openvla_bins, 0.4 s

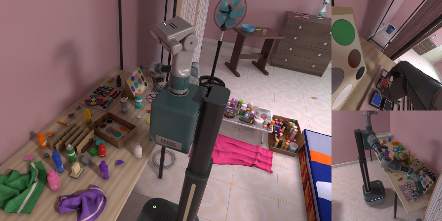R -72 -190 1793, -8 79 61, 34 -55 76, 10, tips 15 29 125, 15 63 126, 7 44 64, -10 42 58, -22 41 52. Base. Camera 988, 9 -79 -61

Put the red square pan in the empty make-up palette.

126 131 130 128 128 128 0 128 128 128 128 128 128 128 128 128 128 128 128 128 128 128 128 128 128
